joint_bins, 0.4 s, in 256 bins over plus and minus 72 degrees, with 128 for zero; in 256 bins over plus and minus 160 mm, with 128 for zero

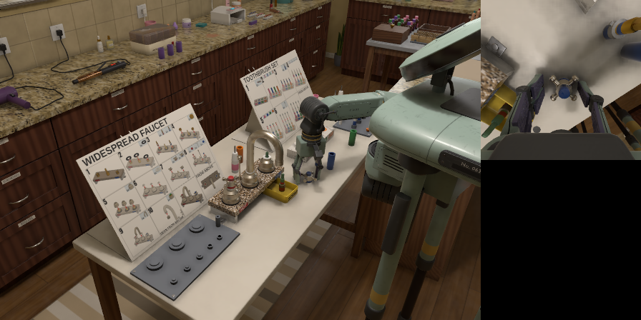R joints 73 101 -67 142 -65 95 -77, 499 6 882, 0 0 -100, -51 -86 0, 61. Torso joints 580. Base. Camera -210 918 1664, 64 -55 -54, -65 -76 0

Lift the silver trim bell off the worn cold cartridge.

128 128 129 128 129 128 128 144 128 128 128 128
